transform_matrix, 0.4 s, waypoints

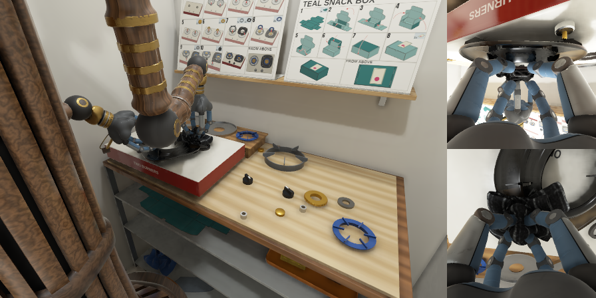R 521 -237 956, -5 8 -100, 84 55 0, 16, tips 0 -21 176, 18 -2 175, -3 14 174, -21 -5 177. L 418 -83 968, 50 -61 -61, 27 78 -56, 39, tips 0 29 179, 30 0 179, 0 -30 179, -29 0 179. Base. Camera -374 -473 1362, 88 11 -47, 12 -99 -1
right matrix: -0.544 0.837 -0.052 0.521 0.834 0.547 0.077 -0.237 0.093 -0.002 -0.996 0.956; gripper: 0.016; thumb: 0.000 -0.021 0.176; index: 0.018 -0.002 0.175; middle: -0.003 0.014 0.174; ring: -0.021 -0.005 0.177
left matrix: -0.823 0.270 0.500 0.418 -0.115 0.783 -0.611 -0.083 -0.557 -0.560 -0.613 0.968; gripper: 0.039; thumb: 0.000 0.029 0.179; index: 0.030 0.000 0.179; middle: 0.000 -0.030 0.179; ring: -0.029 0.000 0.179
base: 0.000 0.000 0.000

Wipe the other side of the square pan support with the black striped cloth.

right matrix: -0.543 0.838 -0.055 0.558 0.835 0.545 0.074 -0.205 0.092 -0.006 -0.996 0.952; gripper: 0.002; thumb: 0.000 0.012 0.151; index: -0.025 0.000 0.137; middle: 0.000 -0.027 0.137; ring: 0.026 0.000 0.136
left matrix: -0.824 0.271 0.497 0.419 -0.110 0.785 -0.610 -0.083 -0.556 -0.558 -0.617 0.961; gripper: 0.046; thumb: 0.000 0.036 0.181; index: 0.037 0.011 0.181; middle: 0.000 -0.029 0.179; ring: -0.030 0.000 0.179
